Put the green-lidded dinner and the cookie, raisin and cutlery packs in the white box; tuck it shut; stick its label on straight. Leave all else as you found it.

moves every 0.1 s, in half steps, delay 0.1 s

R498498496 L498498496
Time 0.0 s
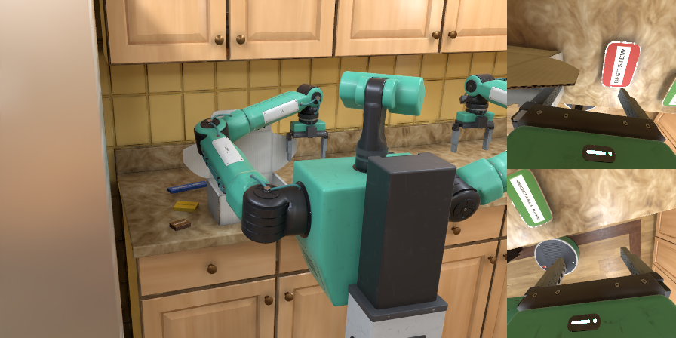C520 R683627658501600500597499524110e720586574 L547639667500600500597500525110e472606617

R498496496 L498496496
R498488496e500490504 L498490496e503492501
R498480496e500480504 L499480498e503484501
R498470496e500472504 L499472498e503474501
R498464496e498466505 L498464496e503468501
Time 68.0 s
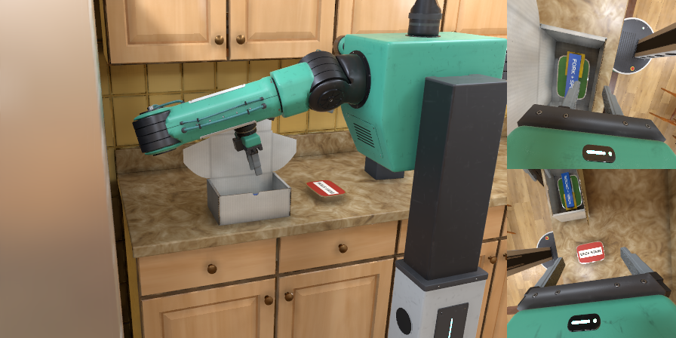C520 R562596682468594490469500595110e669569687 L504635628523597507531500405044e447579542

R503484496 L503484496
L502494499
hold
hold
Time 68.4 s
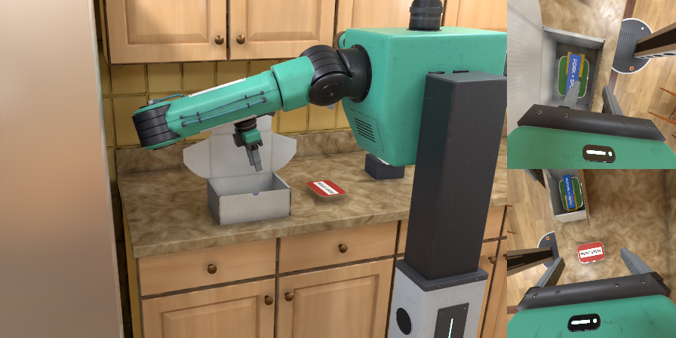C520 R562595682468594489469500595110e669567687 L504633628523597507531500405044e447577542

hold
hold
B492502509
B478504526
B463507545
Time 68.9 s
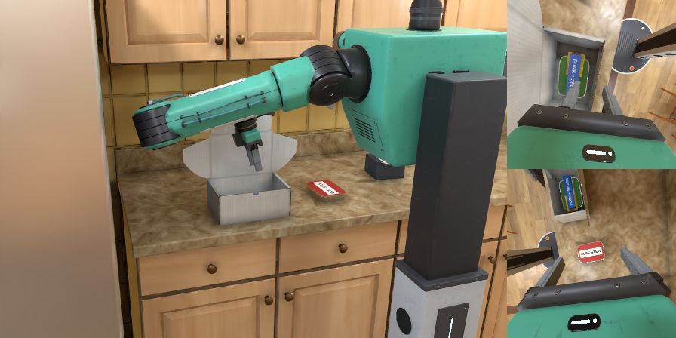C520 R560595680468594488468500595110e665567685 L503634625523597507533499406044e447577533

B454508556
B451508557
B457507551
L504500509500500500500 B470506536
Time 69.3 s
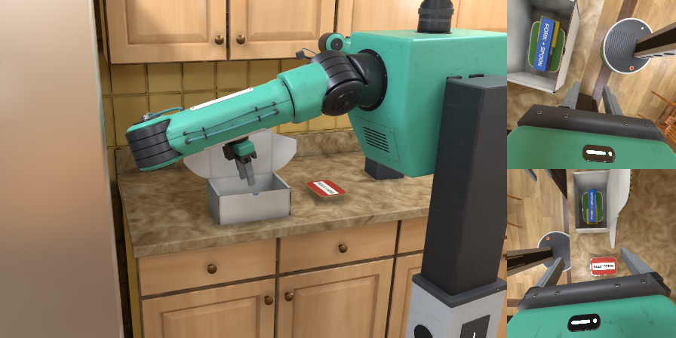C520 R544594649470594485453499588110e647567674 L496633586521597512547500412044e456577489

hold
hold
R500504513
hold
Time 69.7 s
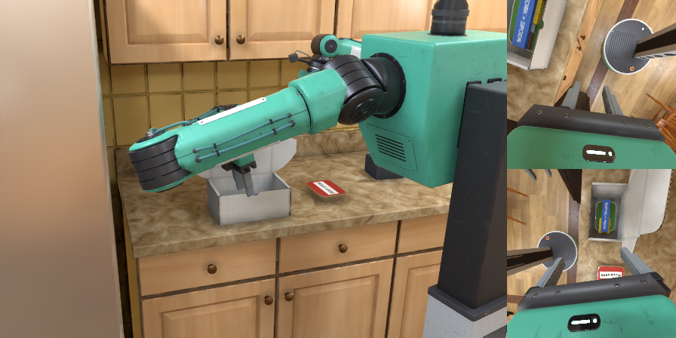C520 R541595644471594483450500586110e644567672 L496633579521597512551500414044e458578483

hold
hold
hold
hold
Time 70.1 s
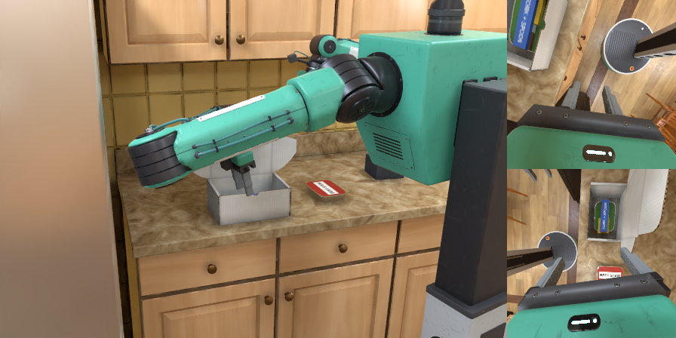C520 R541594642470594483449500586110e644567671 L496633577521597513551500414044e458577482

hold
hold
R503500501500500500460 L500496500500500500478
R499508512500504500460 L493492512
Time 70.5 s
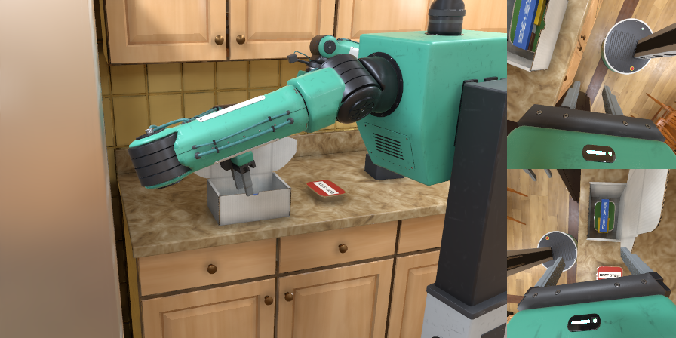C520 R541595644471594483450500586110e644567672 L495634579521597512551500414041e458577482

R493520532500508500460 L480486532500502500500
R488536559500512500460 L467480556502506499500
R487546575500514500460 L456476570501508497500
R489548583501516502500 L450474580501508497500
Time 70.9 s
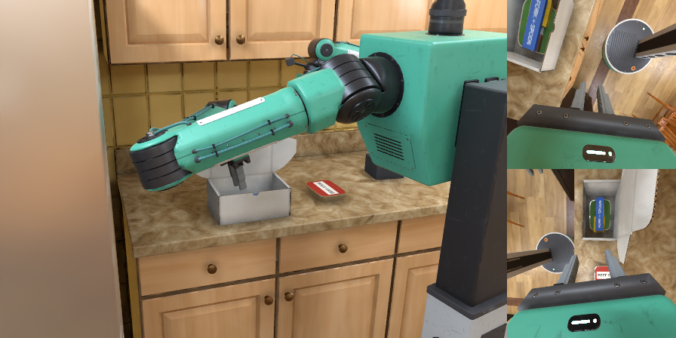C520 R538600652470594484455500589031e645570671 L490631586522597512548500412022e457582491

R489544583501516502500 L447470583501508497500
R487536575503514501500 L447470583503508496500
R487530562502512499500 L446470581503506496500
R490528538501510502500 L444472582504506498500
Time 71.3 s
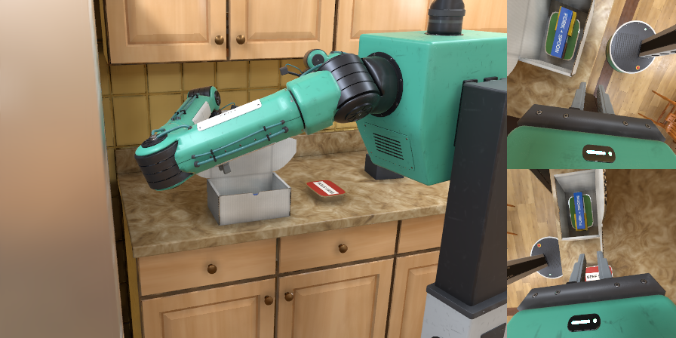C520 R535609669468594488465500594022e644573670 L478625604526596511543499410022e457586508

R491528518501508502500 L443470585502508499500
R497518504 L443470585502508499500
L442468583502508499500
L443466581504508498500
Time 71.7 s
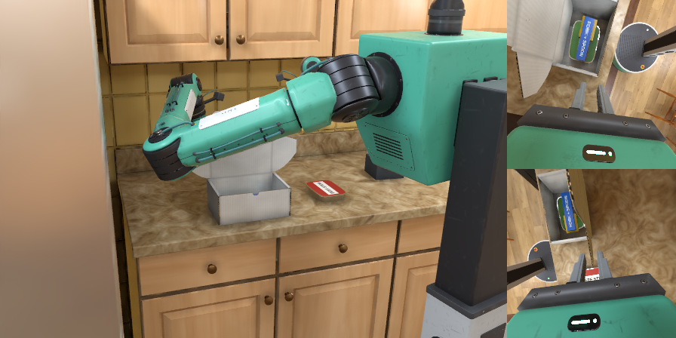C520 R533614673468594489469500595022e643575670 L466619622529595511538499407022e458586527

L441464581504506498500
L442470579504506498500
L450478575502506499500
L466494559
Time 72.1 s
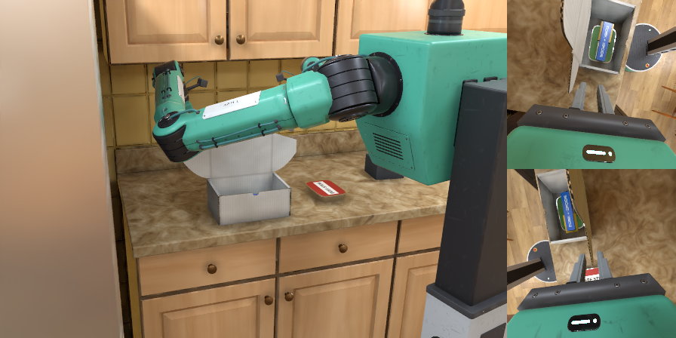C520 R533614673467594490469500595022e643575670 L453613638533594511533499406022e461580546

L484508536501502502500
L496510515
L499502503
hold
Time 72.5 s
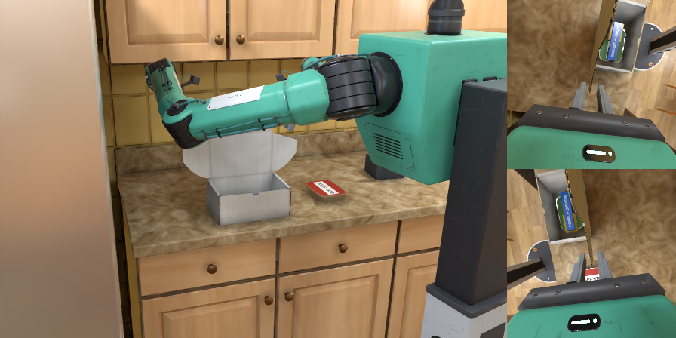C520 R533614673467594489469500595022e643575670 L450614645533594510531499405022e463578552

hold
R502498499
hold
hold
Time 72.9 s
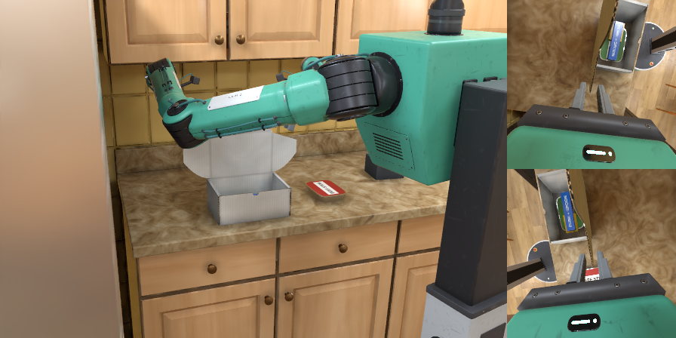C520 R533614673467594489469500595022e643575670 L450614645532594510531500405022e463578552

R501498497 L505498496
hold
hold
hold
R504516494497500499500e495504498 L513514498
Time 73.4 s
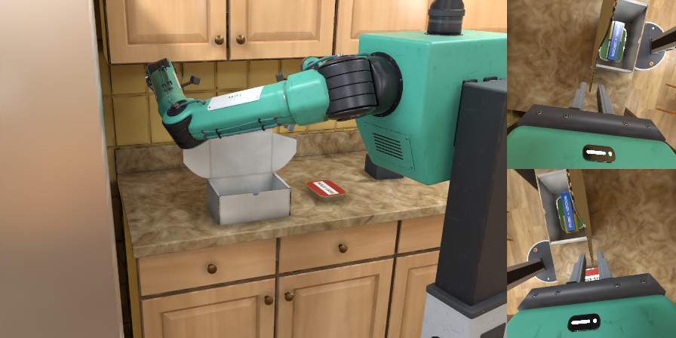C520 R533614673467594490469500595022e643575670 L450614645532594511531500405022e463578552

R501532488497502499500e496512495 L521532497500502500500
R497542488e490518494 L523542498
R493538490 L519538502
R491534491 L517534503
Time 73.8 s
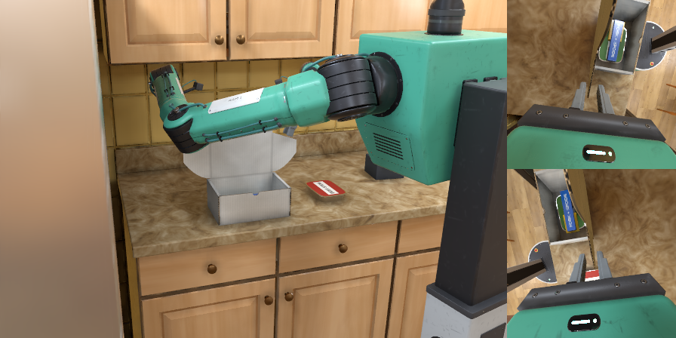C520 R532621671468594489470501595022e642578669 L453621645532594510530500405022e464582551

R492526493 L514528502
R496516497 L509514500500500500500
L505504497
hold
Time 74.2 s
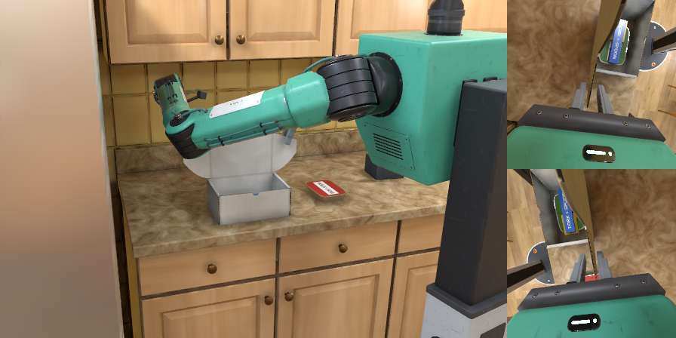C520 R530626670468594489470501595022e641580668 L455626646533594510530500405022e465584551

R504496498500500500496 L503498496500500500496
hold
L502498499500500500496
R502498499500500500496
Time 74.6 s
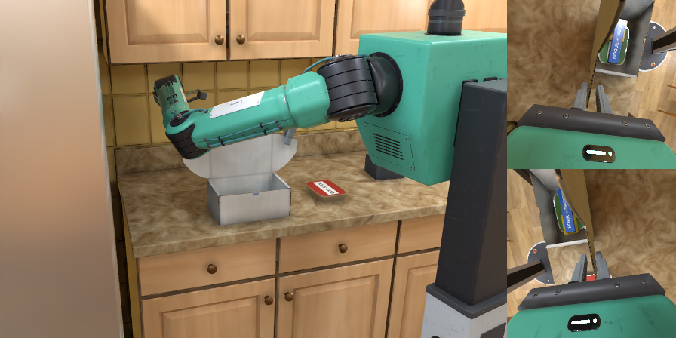C520 R531626670468594489470501595018e641580668 L455626645533594510530499405014e465584551

L504496498500500500496
R504498498500500500496 Le500490509
L504496498500500500497
R504498498501500502497
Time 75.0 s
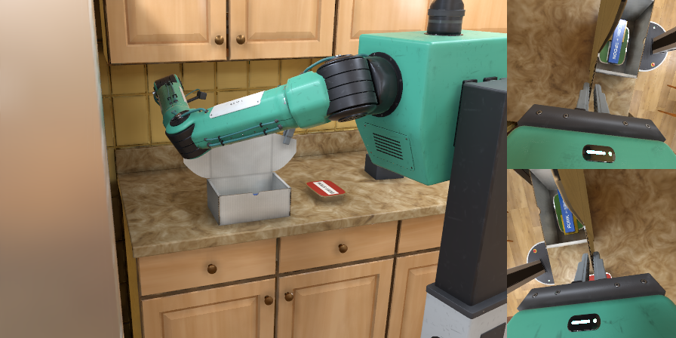C520 R531626670468594488470501595009e640579668 L455626646533594510530499405004e465583551

L504498498500500500497
R502498499498500501497
hold
R503498496
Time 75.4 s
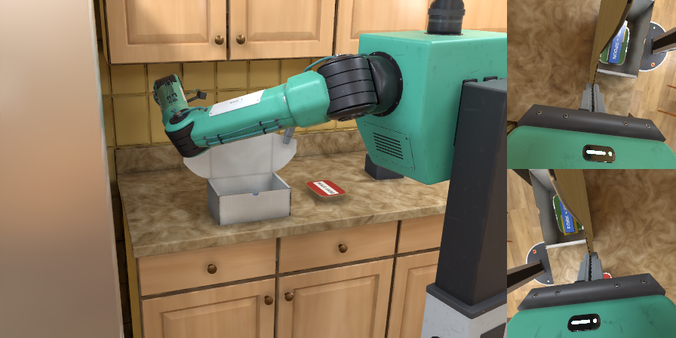C520 R531626671468594488470501595002e641580668 L455626646533594510531499405002e465583551

R505498496500502500500 L505498496500498500500
R505498491500512500500 L507498492500488500505
R506498484500522500505 L507498488500476500500
R506498480500532500500 L510498484500468500500
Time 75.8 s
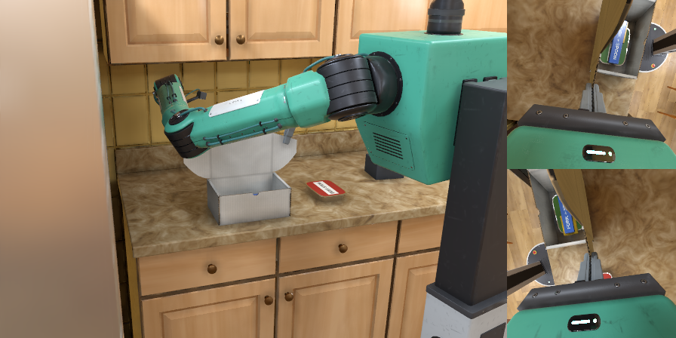C520 R531626670467594491475500597002e642580668 L455626645532594512536500407002e464585548

R506498480500536500500 L511498481500464500500
R504498480500538500500 L514498482500462500500
R501498479500538500500 L515498484500462500500
R499498480500538500500 L515498484500462500500
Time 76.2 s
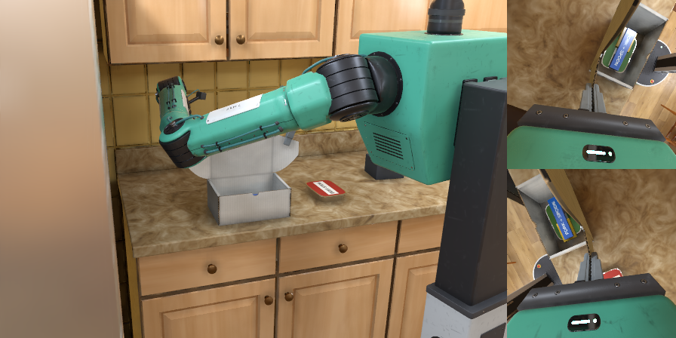C520 R531626666465594501501499600002e643582667 L457626642528594521559500419002e462588539

R499498480497538499500 L515498486498460501500
R497498479497540499500 L516496488498460501500
R497498479498540501500e478502495 L519498489499462498500
R495498480500538500500 L519498489500462500500
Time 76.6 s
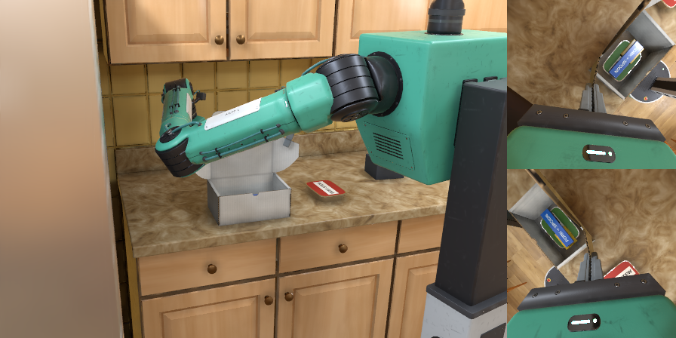C520 R531626663467594511530500595002e640583666 L459626639520594527580500439002e461591532

R493498481500536500500 L520498490500462500500
R492498479500538500500 L520498490500462500500
R492498479501538502500 L522498491502462499500
R490500480501538502500 L522498491502462499500
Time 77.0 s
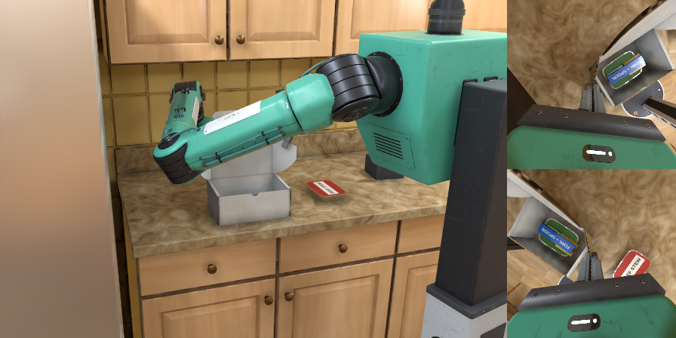C520 R530626659471594520555499583002e635585665 L462626637512594532593501464002e461593527

R489500481502536504500 L522498491504462500500
R489500481504536503500 L523498493504464500500e502508490
R489500481504536503500 L524500495506464499500
R488502479504538505500 L524500495506464499500
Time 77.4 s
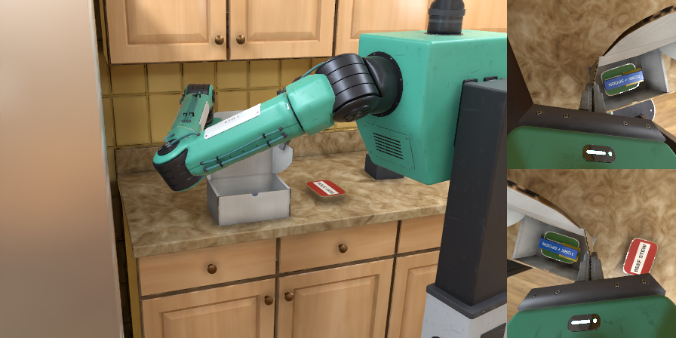C520 R528626656477593530576498565002e628587662 L466626636501593537600502492002e462595523

R488502479505536506500e463510482 L526500494508464498500
R488504479508534507500e463508482 L526502494511464499500
R488504479508534507500 L526502494513464498500
R488506479509534509500 L526502494513466498500
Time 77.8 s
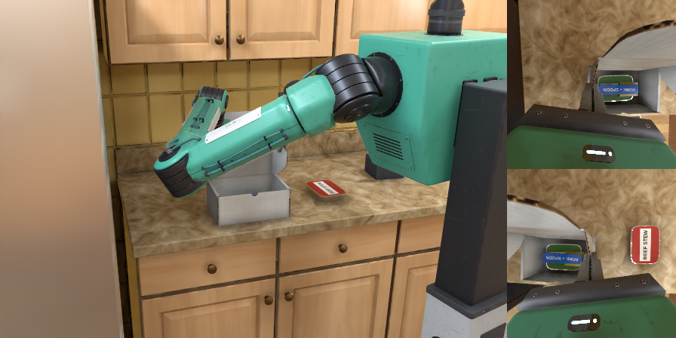C520 R525627653483590541591498541002e621589658 L469627634490590542598502520002e463599520

R490508478510532511500 L525506492515468499500
R495514476518524514500 L523510489522476500500
R500518471525514515500 L521516483529486504500
R505522469529506515500 L520520477533494509505
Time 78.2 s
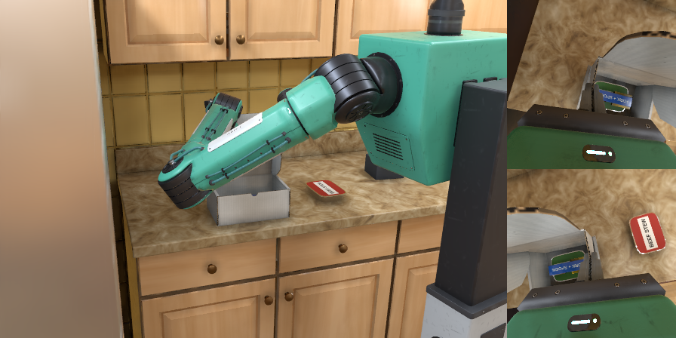C520 R524629649487583554598502521002e616593653 L473630632479583551591498541002e466604513

R507528468533500513505e491514486 L516524474534500510500
R508530470535496512500 L515526475535504512500
R508532474535496512500 L515526480537504513500
R508534476534494510500 L513528481536504514500
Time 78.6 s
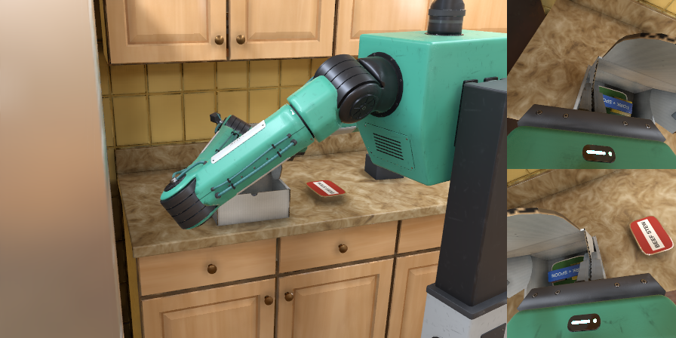C520 R525635644482565574598505520002e614597650 L475635627472566570591494542002e471609497

R509538478534494510500 L512530483536506514500
R508538480533494509500e486516480 L509532487535506517500
R506538484533494509500e483514479 L507532488535506517500
R505532487528494507500e484514481 L506528490527506514500
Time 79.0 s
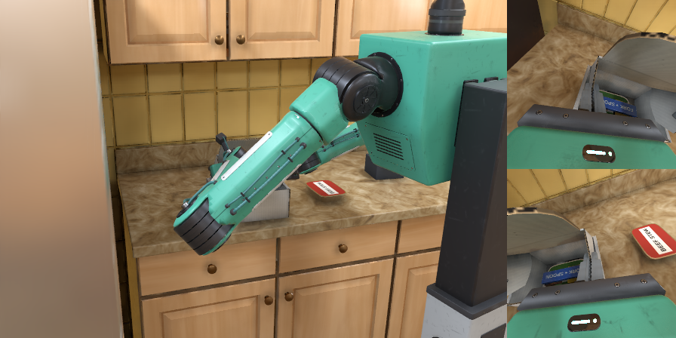C520 R526641641476541588597506523002e611600646 L476642624468542585592493538002e483619484

R504526489520494504518 L505522493519504511518
L505510497
R503506496500498500500 L505504497502502504500
hold
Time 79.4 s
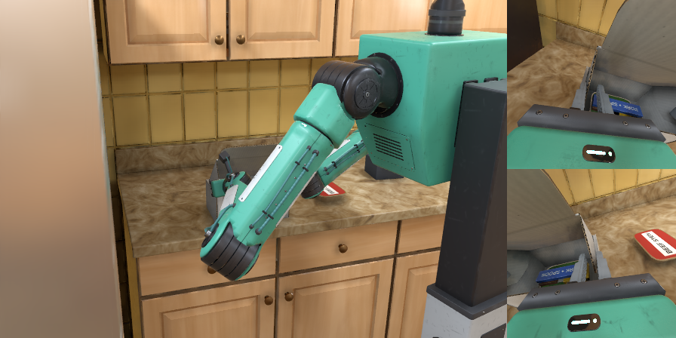C520 R527646639473529592596506527020e610602644 L476646623468529590593494536020e491624480

hold
L502498499
hold
hold
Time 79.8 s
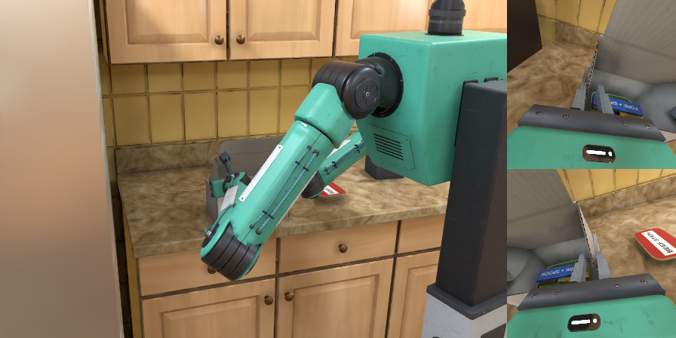C520 R527646639473530592596506527020e610602644 L476646622468529590593494535020e491624480

hold
hold
R510490475 L511492477e495488480
R521482452 L520482453
R536484456497498495500 L520476444495504504500
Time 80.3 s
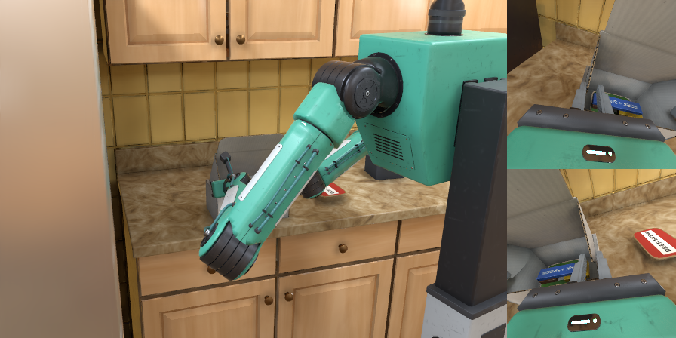C520 R528645635473530591596506527020e609603643 L478645618468530590593494535020e491622476

R553494481494494487540e526494521 L513472449491508509506
R574506511490490478500e555482545 L504472462485514514500
R591514532487486473500e578474560 L501474471479518517500
R594514548485482469500e594466566 L500474473478520519500
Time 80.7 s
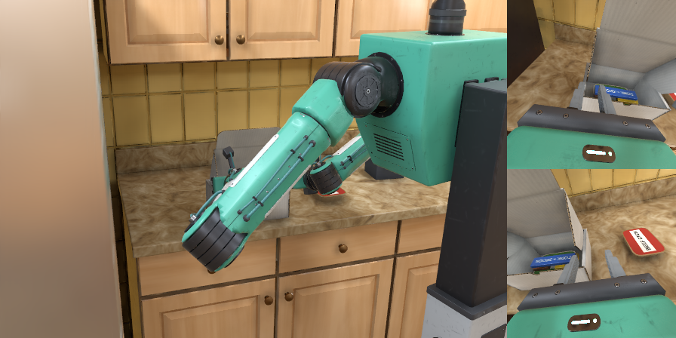C520 R542645635471540587594494534060e620600651 L479639609473536589596506526026e480607469

R589512557483480470500e598456566 L504474471478522519500
R575506573484480472500e600440565 L510472471480524518500
R558502588485480474500e597428558 L518472473479524517500
R543498599485478474500e592420549 L524470480482524518500
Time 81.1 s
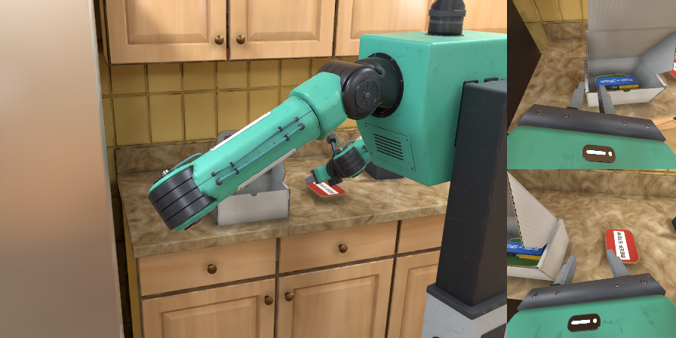C520 R557647649469555577585481548060e640588665 L480634604482547587597522509026e467587469

R533498602485476474500e586418541 L526468490482526518500
R529496606484476476500e582420532 L527462500482528518500
R524492606485476478500e574422524 L525456510485530519500
R522492605485474478500e561426517 L526456516485530519500
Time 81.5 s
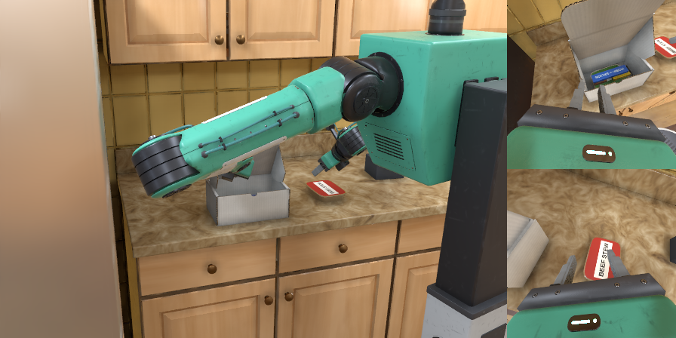C520 R563646671467569565571473565060e657571671 L485626604492555583593534487026e461575472

R517492605485472478500e550432512 L525456519486530518500
R512492608484472481500e533434509 L523454520487532515500
R502492606485470483500e514440506 L519456522487534515500
R484492592486472485500e485452505 L520456524490534516500
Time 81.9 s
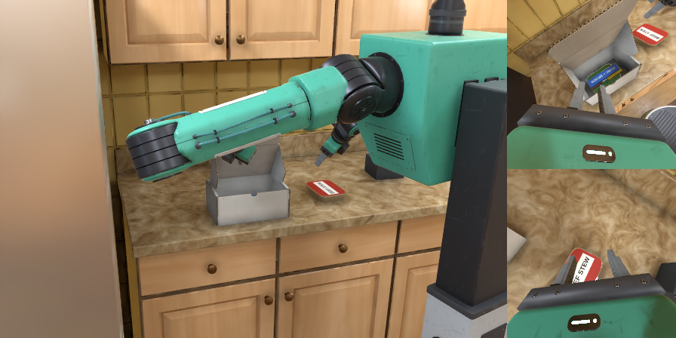C520 R565645693466580550552472581060e665558673 L489618608503563578583542463026e457571478

R466494576489472486500e458458505 L521456525492534515500
R445496547490474489500 L519456526494534514500
R426500516489474490500 L518456524493534512500
R409502482489472490500 L519456526494536512500
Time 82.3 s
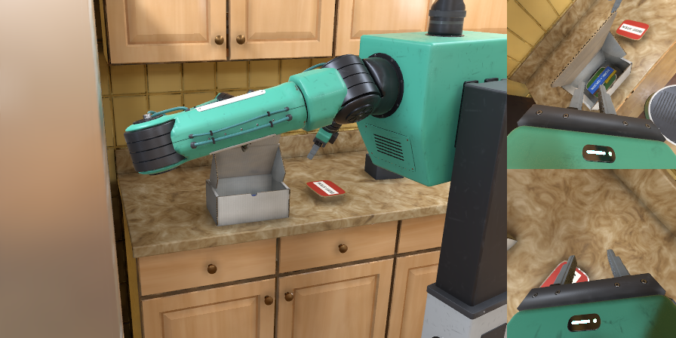C520 R554645704465587535533476591060e653552674 L492608614515568572567546442026e455571486

R402504458489468490500 L521458525494536512500
R402508445487466491500e408514484 L522460527497536512500
R403506440486466494500e406524481 L524460531499536512500
R403506440487466495500e413536475 L524468531500534509500
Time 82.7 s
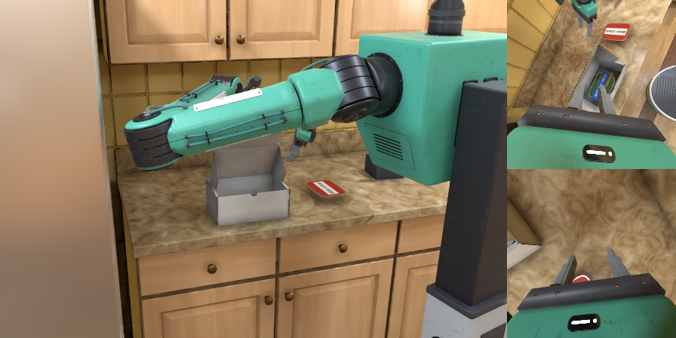C520 R533647695464592518510484598060e635554671 L496600620527572564546549426026e453572497

R404508439487466495500e416544469 L525476530502532508500
R409506444488468497500e416548465 L521488525503526505500
R416506445488468499500e421548460 L518500518502520504500
R423504451489472501500e424546457 L511502510501512502500
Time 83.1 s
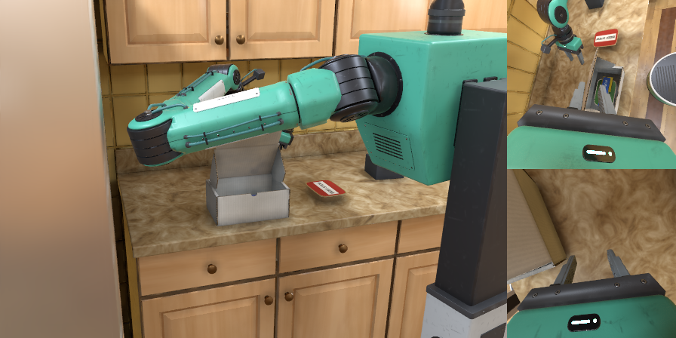C520 R513649683465594500485494599060e617563665 L500598626536573558528551419026e453574506

R433502457492476502500e430540456
R445502464493480503500e438534459
R459500471495484503500
R479498484 L504496498
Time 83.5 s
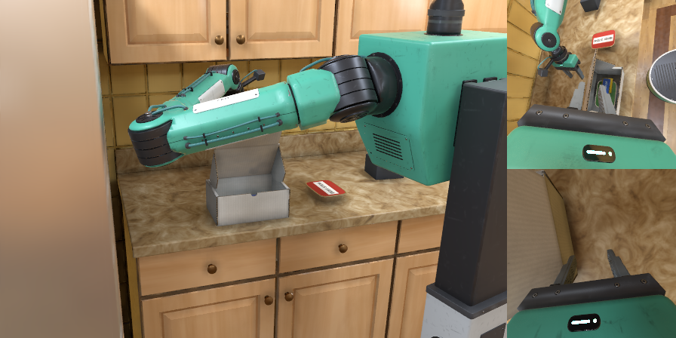C520 R500650676464593489471500596060e605569657 L501598626537573558527551418026e453574507

hold
R503496501500500500500
hold
hold
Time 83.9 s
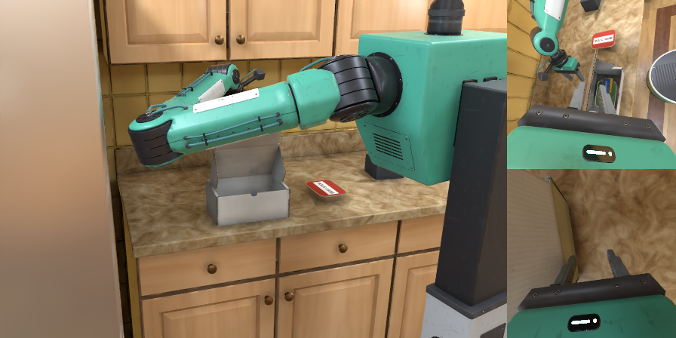C520 R499650675465593488469500595060e604570656 L501598626537573558527551418026e453574507

R497508490 L503512507498500501500
R490520480 L505526515497498499500
R486526476 L510530520497498499500
R485526478501502502500 L514526520
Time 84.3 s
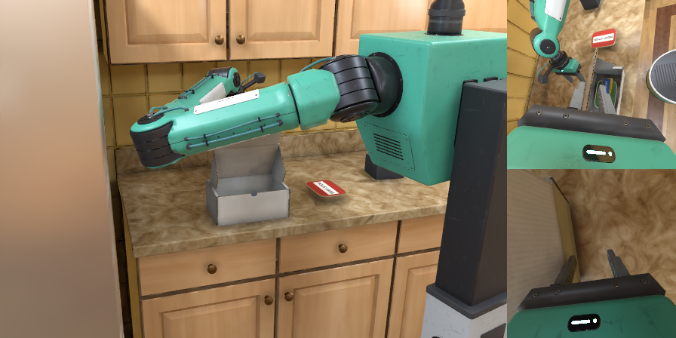C520 R497653672465593488469500595060e601572654 L501602629537573557528550418026e453577510

R488522479 L518522518
R491518482 L515518513
L510508506
hold
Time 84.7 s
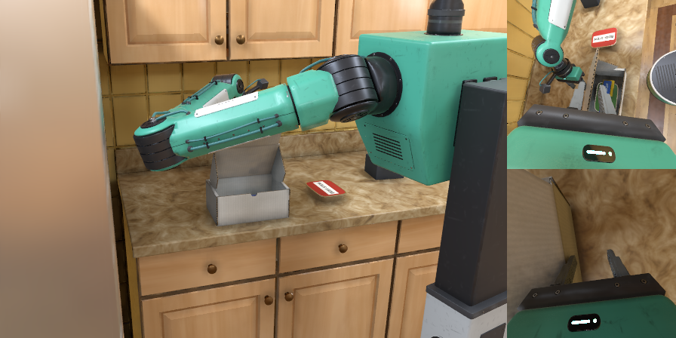C520 R494657670464593489470500595060e599575651 L503606632537573557528550418026e454579513

R503502492 L502498499
L502498499500500500496
R502502495
L504498498500500500496
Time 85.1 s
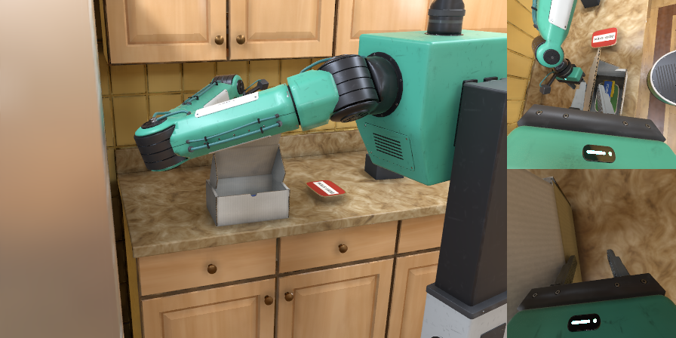C520 R494657669464593489470500595060e599575651 L503607632537573557528550418022e454579513

hold
L502498499500500500496
hold
L503498501500500500496
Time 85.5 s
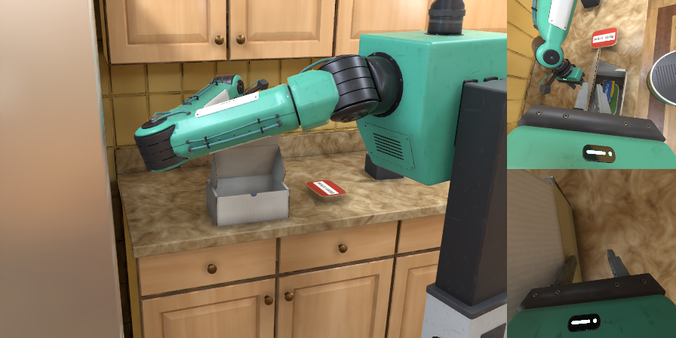C520 R494657669464593488470500595060e599575651 L503607632537573557528550418014e454579513

hold
L504498498500500500497
hold
L504498498500500500497
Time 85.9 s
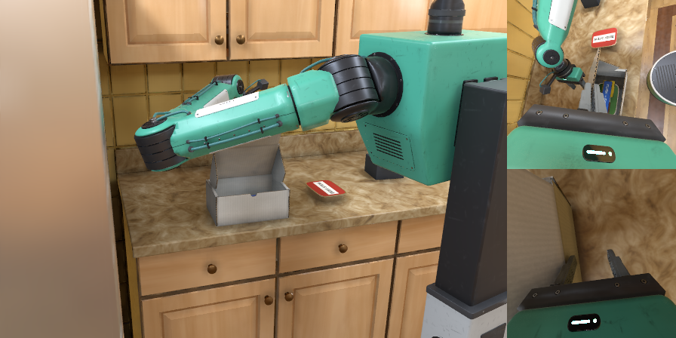C520 R494657669464593488470500595060e599575651 L503607632537573557528550418004e454579513

hold
L502498499503500501500
L503502496512498503500
L505504491523498507500
